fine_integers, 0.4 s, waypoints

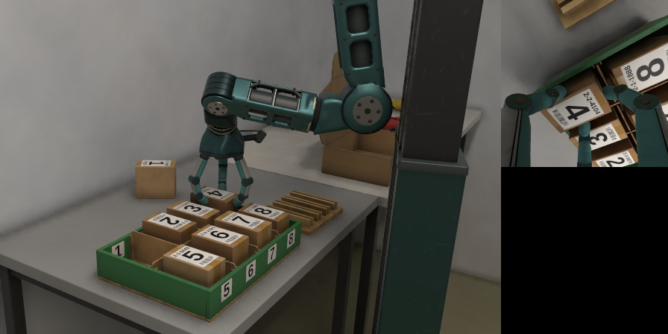R 275 -40 890, 0 0 -100, -22 98 0, 60, tips 0 -39 152, 33 19 152, -33 19 152. Base. Camera -10 1030 1333, 19 -93 -32, -98 -22 4
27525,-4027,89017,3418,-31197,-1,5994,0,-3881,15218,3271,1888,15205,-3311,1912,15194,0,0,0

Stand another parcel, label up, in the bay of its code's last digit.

27553,-4042,88694,3429,-31222,7,6690,0,-4196,15215,3608,2125,15211,-3530,2080,15204,2,0,1
